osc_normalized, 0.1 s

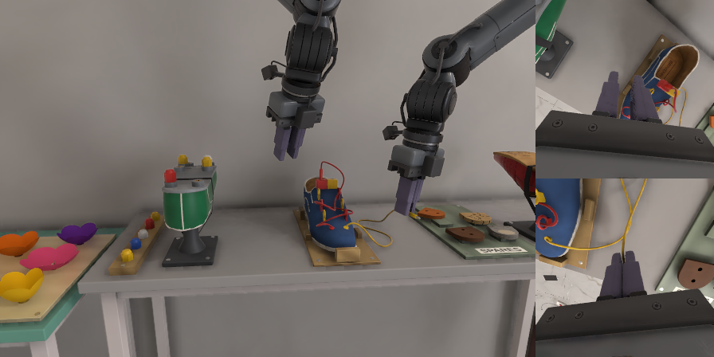R 344 -133 81, 8 12 -99, 47 -88 -7, 6. L 396 97 191, 40 15 -91, 43 -90 4, 20. Base. Camera -310 172 311, 97 -5 -24, -6 -100 -2

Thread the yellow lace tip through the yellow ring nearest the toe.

[-0.024, 0.042, 0.030, 0.036, -0.013, -0.151, 1.00, -0.004, -0.005, -0.023, 0.011, -0.021, -0.153, 0.57, 0.000, 0.000, 0.000]
